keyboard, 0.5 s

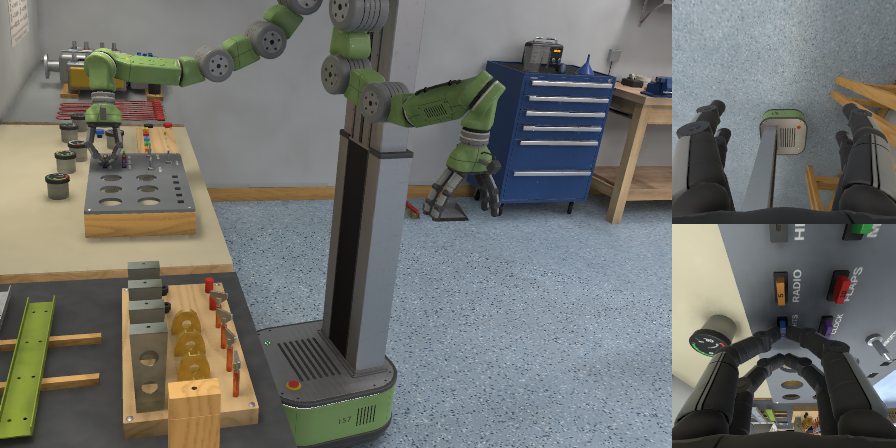R -574 557 1708, 9 94 -32, 96 0 29, 0, tips 18 -9 146, 18 8 147, -18 5 145, -18 -5 146. L 316 479 1332, 0 100 0, -92 0 -39, 126, tips 18 74 147, 18 -74 147, -18 -74 147, -18 74 147. Base. Camera 647, 3 37 93, 100 -9 0

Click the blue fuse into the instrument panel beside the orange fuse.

R> r1 z7 thumb 1 -5 0 index 0 5 0 middle 0 5 -1 ring 0 -6 0
